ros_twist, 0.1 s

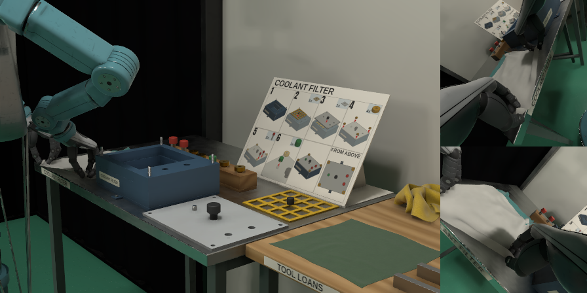R 293 -101 13, 2 0 -100, 100 10 2, 1, tips 17 41 121, 21 56 123, 4 59 123. L 263 110 15, 0 0 -100, -86 51 0, 13, tips 15 -33 124, 21 -60 126, 4 -61 125. Base. Camera -447 -1663 511, 60 76 -24, 79 -62 0

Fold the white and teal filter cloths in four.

right_twist: {linear: {x: 0.000, y: 0.000, z: 0.000}, angular: {x: 0.00, y: 0.00, z: 0.00}}
right_gripper: {position: 0.000}
right_thumb: {thumb_x: 0.000, thumb_y: 0.000, thumb_z: 0.000}
right_index: {index_x: 0.001, index_y: -0.009, index_z: 0.004}
right_middle: {middle_x: 0.000, middle_y: -0.009, middle_z: 0.001}
left_twist: {linear: {x: 0.000, y: -0.002, z: 0.004}, angular: {x: 0.00, y: 0.00, z: 0.00}}
left_gripper: {position: 0.006}
left_thumb: {thumb_x: 0.001, thumb_y: -0.015, thumb_z: 0.000}
left_index: {index_x: 0.000, index_y: 0.012, index_z: 0.001}
left_middle: {middle_x: 0.000, middle_y: 0.011, middle_z: 0.000}
cmd_vel: {linear: {x: 0.000, y: 0.000}, angular: {z: 0.00}}
